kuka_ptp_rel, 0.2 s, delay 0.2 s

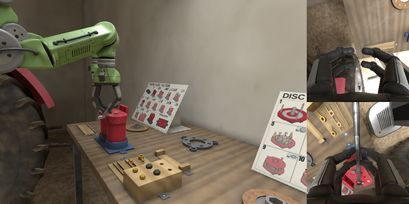R joints -15 -31 67 77 128 141 -10, 413 -91 989, 3 7 -100, -88 47 0, 6, tips 18 -11 146, 18 11 145, -18 11 145, -18 -11 145. L joints 30 15 56 36 51 -136 97, 529 458 1032, 0 0 -100, -24 -97 0, 15, tips 19 15 131, 18 -16 131, -18 -15 131, -18 16 131. Torso joints 830. Base. Camera 195 -734 1109, 54 83 -14, 84 -54 2

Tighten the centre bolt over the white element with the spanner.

R: PTP_REL {A1 -4.15, A2 1.57, A3 -3.62, A4 1.78, A5 0.31, A6 -1.15, A7 8.69}
R: GRIP(0.0)
L: PTP_REL {A1 0.02, A2 -0.06, A3 0.06, A4 0.02, A5 0.03, A6 -0.03, A7 0.00}
L: GRIP(15.1)
